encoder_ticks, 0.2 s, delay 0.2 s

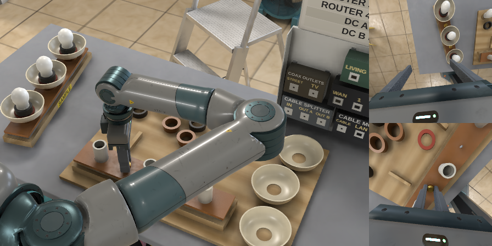R joints 93 35 -93 129 -89 87 -21, 456 -119 930, 0 0 -100, -91 -42 0, 23. L joints -28 135 36 90 128 -89 25, 564 411 1205, 0 0 -100, 0 -100 0, 128. Torso joints 671. Base. Camera -264 -633 1917, 65 31 -70, 43 -90 -1
3110,2446,987,3513,1034,3039,1804,23,1727,3584,2459,3077,3510,1038,2333,128,671,0,0,2048

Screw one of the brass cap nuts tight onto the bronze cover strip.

3122,2444,980,3511,1044,3035,2487,12,1728,3586,2460,3073,3512,1034,2331,128,667,0,0,2048
